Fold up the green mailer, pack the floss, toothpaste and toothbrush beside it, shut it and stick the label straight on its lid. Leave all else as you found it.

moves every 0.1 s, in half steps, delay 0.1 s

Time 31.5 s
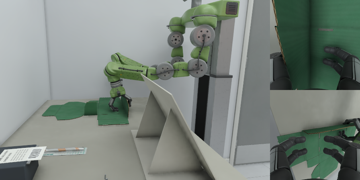C511 R476571603510587452512451413043t518471630i518530631m482530630r482471630e543536622 L482590540524597504404525484043t518529630i518470631m482470631r482529630e542528527

R574504507502500484500 Lt500507503
R558504505504500486500
R536504502504498490500 Lm500507498
R514504500 Lr500504504
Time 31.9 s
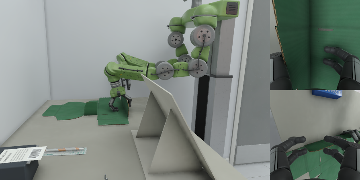C511 R489571604516587454508452413043t518471630i518530631m482530630r482471630e552530621 L482590540524597504404525485043t518529630i518470631m482470631r482529630e542528527

R500504500501500496500
R494504499 Lt500506503
Lr500505504
R495506493498500498500 Lm500507497
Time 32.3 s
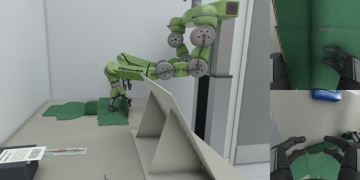C511 R490571604518587454507452413043t518471630i518530631m482530630r482471630e553529621 L482590540524597504404525485043t518529630i518470631m482470631r482529630e542528527

R494512471492500497500
R492520448487502494500 Lt500506502
R488522446487502494500
R480516456488502496500e486524496
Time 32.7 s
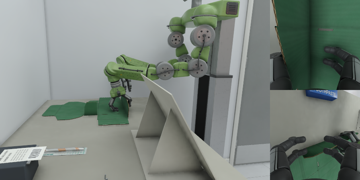C511 R489574596520583448505446416043t518471630i518530631m482530630r482471630e551534620 L482590540524597504404524485043t518529630i518470631m482470630r482530630e543529527

R465510476491500503500e478514501 Lt500505502e484502502
R449508490495500509500 Lm500507498r500505505
R440506493498500512500
R440504485498502514500 Lt501505503
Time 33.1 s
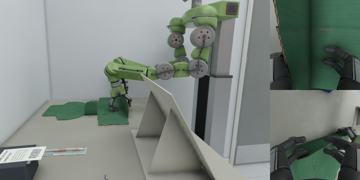C511 R481575592517581444507443418043t518471630i518530631m482530630r482471630e545537620 L482590540524597504404524485041t518529630i518472630m482471630r482529630e543528527

R444504471498502514500r500499500 Lr500506505
R450504458498500512500 Li500504499
R460504445499500508500 Lm500505499r500507505
R469504439 Lt500505502i500503499m500504499
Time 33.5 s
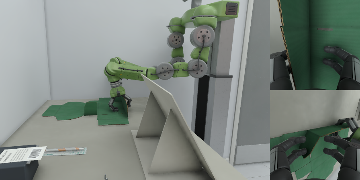C511 R471575585510582443512442419043t518471630i518530631m482530630r482469630e539540618 L482590540524597504404524485041t519529630i518472630m482472630r482529630e542528527

R482504432500500502500r500501500
R493502430
R509502431t500500501r500501500 Li500503500m500503499r500508505
R520502436 Li500503500
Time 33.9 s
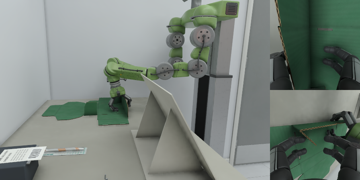C511 R469576573510582443512443419044t518470630i518530631m482530630r482470631e537541615 L482590540524597504404524485042t519529630i518471630m482471630r482529630e543528527

R526502449
R526502464t500501500 Li500503499m500504499r500508505
R523504479 Lt499504503
R518504491 Lr500509505
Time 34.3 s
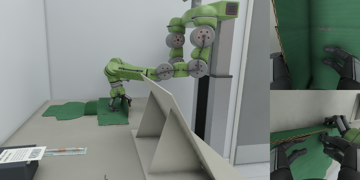C511 R475575563509582443512443419044t518470631i518530631m482530630r482470631e541544612 L482590540524597504404524485043t519529630i518470631m482470630r482529630e543528527

R511504496t500502500
R507504497 Li500505499
R492504499
R473506502
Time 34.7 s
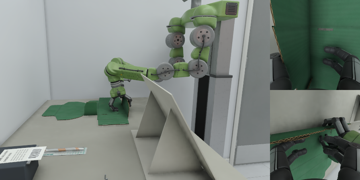C511 R476575563509582443513443419044t518469631i518530631m482530630r482470631e542545612 L482590540523597504404523485044t518529630i518469630m482469631r482529630e543529527

R450504508t501503499 Li500505499m500506498
R429502515 Li500505499r500510505
R419498528
R411496541502502500500t500499500 Lt500503502i500505499m500506499
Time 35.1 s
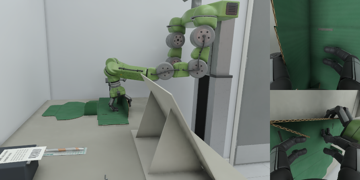C511 R464575566510582443512442419042t519472630i518530631m482530630r482470631e531542612 L482590540524597504404524485043t518529630i518470631m482470630r482529630e543528527

R402498542510502502500
R393502538518500503500
R398510547523500506500 Li500506499
R409516565529502507500
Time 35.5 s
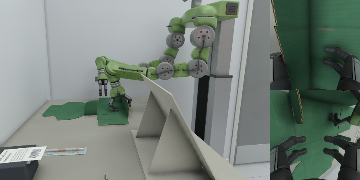C511 R446575574510586449513448415043t519471630i518530631m482530630r482470631e518534612 L482590540524597504404524485043t518529630i518470631m482470631r482529630e543528527

R421522579531502507500 Lr500511505
R431522582531500507500
R447518567524500504500 Lr500511506
R465512543518500503500
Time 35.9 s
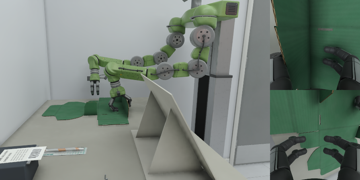C511 R430579592506595469514468406043t519471630i518530631m482530630r482470631e503520614 L482590540524597504404524485043t518529630i518470631m482470631r482529630e543528527

R481508519 Lt501503503r500512506
hold
Lt501503502m500506498
hold
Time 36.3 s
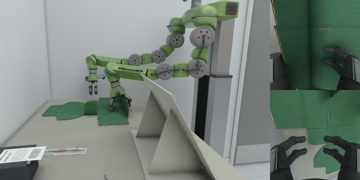C511 R428580595505596473515472405043t519471630i518530631m482530630r482470631e501518615 L482590540524597504404524486043t519529630i518470631m482470631r482529630e543528527

hold
Lm500506498r500512505
Lt500504502
R496504497
R494506497 Li500506498m500506498r500512505
R495506495
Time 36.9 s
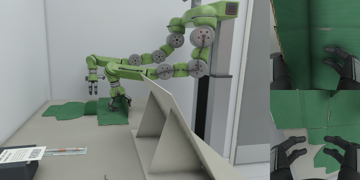C511 R428580594505596473515472405043t519471630i518530631m482530630r482470631e501518614 L482590541524597504404524486043t519529630i518470631m482470631r482530630e542528527

hold
Lt499503502r500512506
hold
R498504500
R496522499 Lr500513506
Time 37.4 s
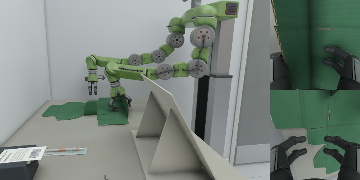C511 R428580594505596473515472405043t519471630i518530631m482530630r482470631e501518614 L482590541524597504404524486043t518529630i518470631m482470631r482530630e543528527

R496546497500500502500
R497552493
R498542490
R498526490 Lm500505498
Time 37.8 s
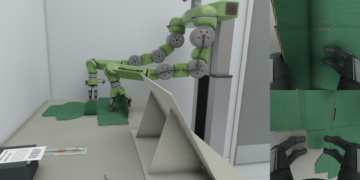C511 R428588594504596472515472405043t519471630i518530631m482530630r482470631e501520614 L482590541524597504404524485043t518529630i518470631m482470631r482530630e543528527

R500516488 Lt500502502
R500508488
R500506486
R500506484 Li500505498
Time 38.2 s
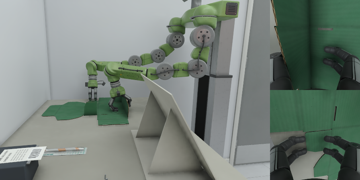C511 R428590592504596473515473405044t519470630i518530631m482530630r482470631e501521613 L482590541524597504404524486043t518529630i518470631m482470631r482530630e543528527

R501506482t499501501
R500504484t499500501i500499500r500501500
R502502486t500504500i500495499m500495499r500506499
R502494488t500508498i500490496m500490497r500512496
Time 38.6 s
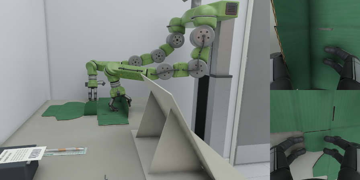C511 R428590590504596473515473405047t518466631i518529631m482529630r482467631e501521612 L482590541524597504404524485043t518529630i518470630m482470630r482530630e543528527

R502480488t500511497i500487495m500487495r500516494 Lt501501502
R502472486t500509497i500492497m500492497r500514495
R503470482t500502500i500509503m500508503r500496502
R503472478t500502500
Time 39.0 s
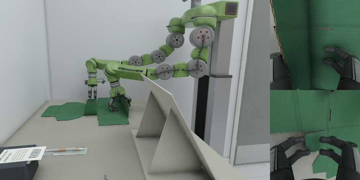C511 R428586590504596473515473405033t518469630i518518627m482518627r482480626e502521612 L482590540524597504404524485043t519529630i518470630m482471630r482530630e543528527

R501470480m500510503
R503472482i500504501 Lt500502502m500504498
R503476480
R502478476 Lm500504498
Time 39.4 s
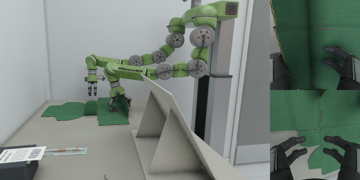C511 R429579585504596473515472405043t518470631i518529631m482529630r482471631e503520610 L482590540524597504404524486043t519529630i518470630m482471630r482530630e542528527

R500480474 Lt499501502m500504499
R502482474 Lm500503499
R501488478
R498500498
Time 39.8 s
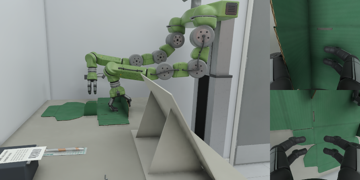C511 R429575580504596473515472405043t518470631i518529631m482530630r482470631e503519608 L482590540524597504404524485043t518529630i518470630m482471630r482530630e542528527

R495512517
R493520533
R492522539
R492518539 Lt500502502
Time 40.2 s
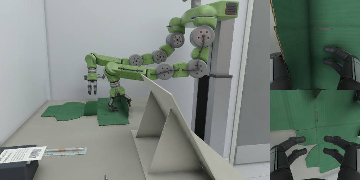C511 R429577585504596472515472405043t518470631i518529631m482530630r482470631e502519609 L482590540524597504404524485043t518529630i518470630m482471630r482530630e542528527

R494512536
R494522527 Lr500512507
R495540519 Lm500503500
R496544512
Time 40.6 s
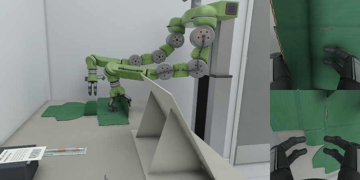C511 R428583592504596472515472405043t518470631i518529631m482530630r482470631e501520613 L482590540524597504404524485043t518529630i518470630m482471630r482530630e542528527

R497530508 Li500506499
R497516504 Lm500503499
hold
hold
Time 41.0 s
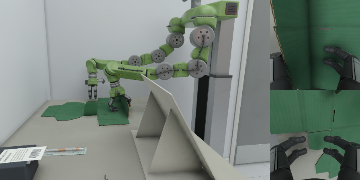C511 R428587593504596472515472405043t518470631i518529631m482530630r482470631e501521614 L482590540524597504404524485043t518529630i518470631m482470631r482530630e542528527

hold
Li500506498
Lm500502499
Lt501502502
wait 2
R497508495 L516538498
R493516491500498500500 L518540501
R494518489500496500500 L518542501
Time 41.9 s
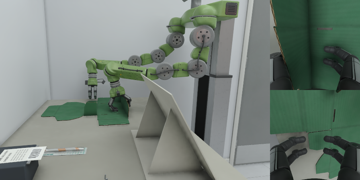C511 R427588592504596473515472405043t518470631i518529631m482530630r482470631e501520614 L482590540524597504404524485043t519529630i518470631m482470631r482530630e543528527

R494516489 L520544501t500502502m500502499
R497512491
R499510492 L520544501r500511507
R500506490 Lt499502502
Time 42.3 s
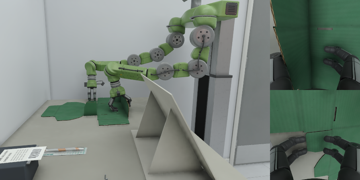C511 R427590591505596473517472405043t518470631i518529631m482530630r482470631e499519613 L482590541523597504404523485043t519529630i518470630m482471630r482531630e543529527

R502504488
R502504486
R504506484
Lr500510507
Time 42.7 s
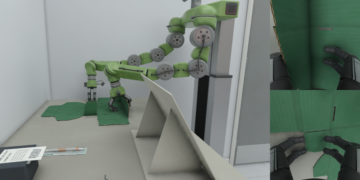C511 R427590590504596473517473405046t518467631i518529631m482530630r482468631e500520612 L482590541523597504404523485043t518529630i518471630m482471630r482531630e543529527

Rt500504500
Rt501505499r500504499
Rt501506499
Rt500507499r500505499
R504506488498500498500t500508499r500506499 Lt500501502
Li500505499m500501500
Rt500509499r500506499 Lr500509508
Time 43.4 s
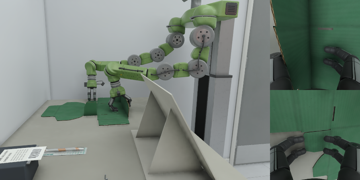C511 R427590589504596474517473405046t519467631i518529631m482530630r482468631e500520612 L482590541523597504404523485043t518529630i518471630m482471630r482531630e543529527

Rr500507499
R504506488t500510499
R504502488t500510498
R504494486r500507498 Lt501502502
R504484484
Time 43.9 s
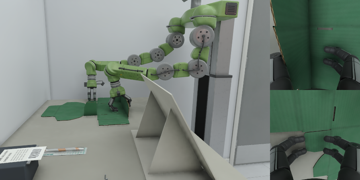C511 R427590590504596474517473405045t519468632i518529631m482530630r482469631e500520612 L482590541523597504404523485043t518529630i518470630m482470631r482530630e543529527

R505476483t500510497
R505472479
R508474477t499510497 Lt500502502
R508476473r500506498
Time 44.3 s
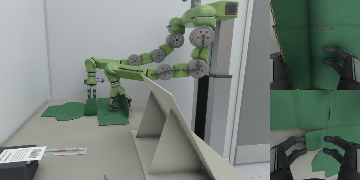C511 R427583589504596474517473405043t518470630i518529631m482530630r482471630e501519611 L482590541523597504404523485043t519529630i518470631m482470631r482530630e543529527

R509480471 Lr500509507
R507482469
R507486467r500502500 Li500504498
R507488467t500504501r500500501
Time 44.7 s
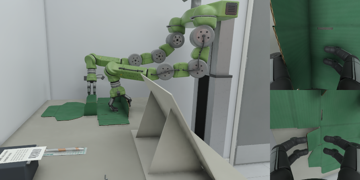C511 R427578586504596474517473405039t518475628i518529631m482530630r482475628e501518610 L482590541523597505404523485043t519529630i518470631m482470631r482531630e543529527

R507492467t501502502r500498502 Lt499502502
R507494469t501500503r500496503 Li500504499
R506498473t501498503r500495504
Rt500497503r500494504
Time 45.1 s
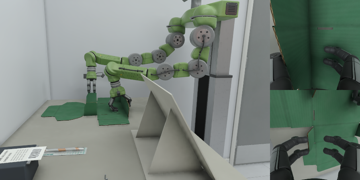C511 R428573580504596473517473405037t519476629i518529631m482530630r482475629e501517607 L482590541523597505404523485043t518529630i518470630m482470631r482531630e543529527

R501516504t500496503r500494504
R496528524t500496503r500494503
R495534534t500496503 Lt500501502r500508507
R494532536t500496504r500500499
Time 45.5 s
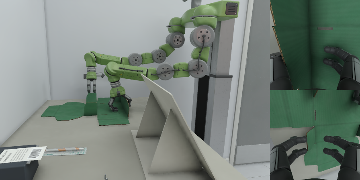C511 R428575583504596473517473405040t519473629i518529631m482530630r482469632e501517608 L482590541523597505404523485043t518529630i518470630m482470631r482531630e543529527

R495526532t500497503
R496518528
R494526523t500500499
R495540517t500501498
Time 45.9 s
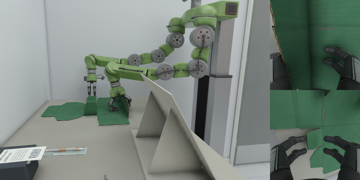C511 R427580589505596473517472405044t519469633i518529631m482530630r482470631e501518612 L482590541523597505404523485043t518529630i518470630m482470631r482530630e543529527

R496540512
R497528508 Lt501502502
R497514504 Li500505499
hold
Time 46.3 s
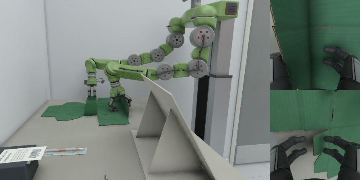C511 R427587592505596473517472405043t519470631i518529631m482530630r482470631e500519613 L482590541523597504404523485043t519529630i518470630m482470631r482530630e543529527

Li500505500
hold
R501504496 Lr500508507
R501514482504500501500
R501522466508498501500 Lt500503502i500505499
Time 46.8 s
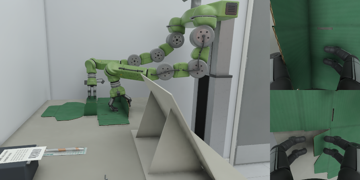C511 R427587591505596473517472405043t519470631i518529631m482530630r482470631e500519613 L482590541523597504404523485043t519529630i518470631m482470631r482530630e543529527

R503512456508498501500
R505494456508500501500
R507470457510502502500 Lt499503502
R507454457510500502500
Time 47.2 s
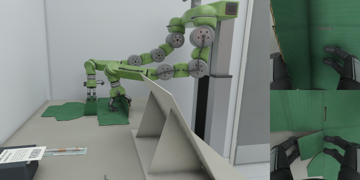C511 R428588583504598479517478404043t519470631i518529631m482530630r482470631e501520608 L482590541523597505404523485043t519529630i518470631m482470631r482530630e543529527

R508452449508500501500
R509464441 Li500505498
R510480433
R511496429t500501499r500501499
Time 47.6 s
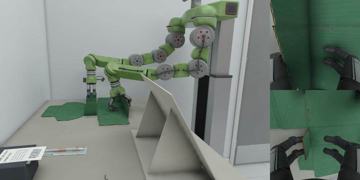C511 R430579570503599483517483403044t519470631i518529631m482530630r482470631e502518600 L482590541523597505404523485043t518529630i518470631m482470631r482530630e543529527

R511516431
R510532437 Lt500503502
R507542453 Lm500501499r500507507
R505546466
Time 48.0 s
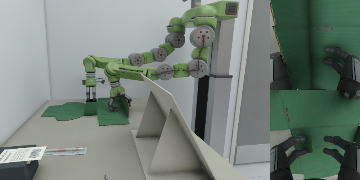C511 R432583559503599483517483403043t519470630i518529631m482530630r482470630e502517594 L482590541523597505404523485043t518529630i518470631m482470631r482530630e543529527

R503538480
R502528488
R499516496r500500501
Lt501502502i500504498
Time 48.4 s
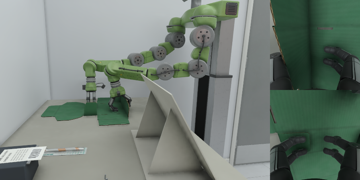C511 R433589555503599483517483403043t519471630i518529631m482530630r482471629e502517591 L482590541523597505404523485043t518529630i518470631m482470630r482531630e543529527

R500512500t500499501
R500510500r500499502 Li500504499
R499496506t500499502
R498480514
R493460533r500499502 Lm500502500
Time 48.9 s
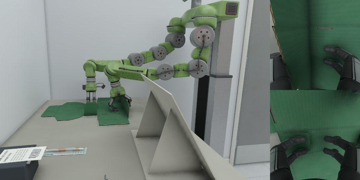C511 R433588555503599484517483403043t519470630i518529631m482530630r482471630e502517592 L482590541523597505404523485043t519529630i518470630m482470630r482530630e543529527

R490448549r500499501 Lt500503502r500507507
R491456559504500501500t500500499
R492472564510500502500r500500499
R497482560518500501500r500501499
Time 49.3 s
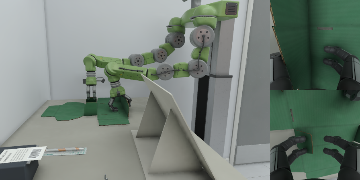C511 R431579564502599484517484403044t519470631i518529631m482530630r482470632e503518596 L482590541523597505404523485043t519529630i518470631m482470630r482530630e543529527

R500486555522500501500 Lt499503502
R502492539520500503500
R500496524514500502500
hold
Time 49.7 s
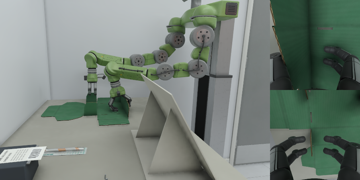C511 R431576576500600498517498402044t519470630i518529631m482530630r482470631e505519598 L482590541523597505404523485043t518529630i518470631m482470631r482530630e543529527

R497500504504500499500
hold
hold
R500502498m500495503r500505503
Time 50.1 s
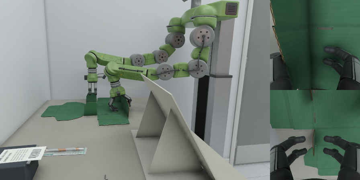C511 R431576577500600500517500402044t519470630i518529631m482530630r482470631e504518598 L482590541523597505404523485043t518529630i518470631m482470631r482530630e543529527

Lt500502502
Rm500495503r500505503
Rm500494503r500506503
Rm500494502r500506502
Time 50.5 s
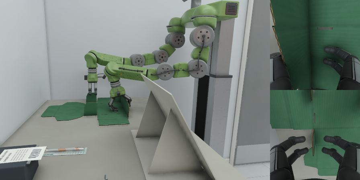C511 R431576577500600500517500402043t519470630i518529631m482525634r482475634e505518598 L482590541523597505404523485043t518529630i518470631m482470631r482530630e543529527

Rm500494502r500506502 Li500505499
Rm500494502r500506502
Rm500494502r500506502 Lt501503502
Rm500494502r500507501 Lm500501500
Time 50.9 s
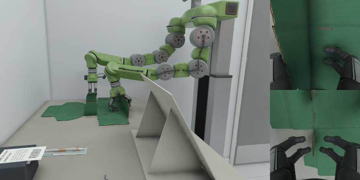C511 R431576577500600500517500402043t519470630i518529631m482518637r482482637e505518598 L482590541523597505404523485043t518529630i518470631m482470631r482530630e543529527

Rm500493500r500508500
Rm500492499r500509499 Lr500506507
Rm500491498r500509498
Rm500491498r500509497
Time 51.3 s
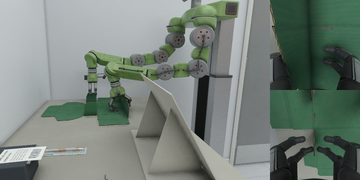C511 R431576577500600500517500402043t519470630i518529631m482510637r482491638e505518598 L482590541523597505404523485043t519529630i518470631m482470631r482530630e543529527

Rm500491497r500510496 Lt500501502r500505506
Rm500491497r500510496 Lt500499501m500504499r500498501
Rm500491496 Lt500495499i500508497m500508497r500492498
Lt500493498i500512496m500512496r500488496
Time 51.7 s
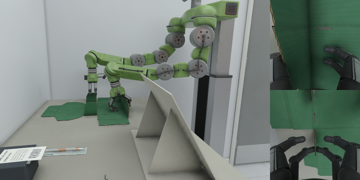C511 R431576577500600500517500402043t519470630i518529631m482507638r482493638e505518598 L482590541523597504404523485043t519529630i518470631m482470631r482529630e543529527

Li500512496
Li500510497m500509497r500496498
Lt500495501i500505499m500504499r500502501
R506498501 Lt500497501i500503499m500502500r500505502
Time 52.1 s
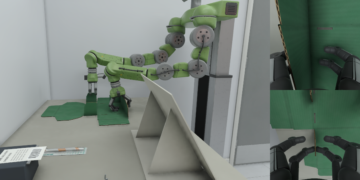C511 R431576577500600500517500402043t519470630i518529631m482507638r482493638e505518598 L482590541523597502404523486040t519529628i518473629m482474629r482520627e543529527

R518490503 Li500502500m500501500r500506502
R528488504 Lt500498502i500501501m500500501r500505502
R534488505 Lt500499503i500501501m500500501r500504502
R536490506 Lr500504502
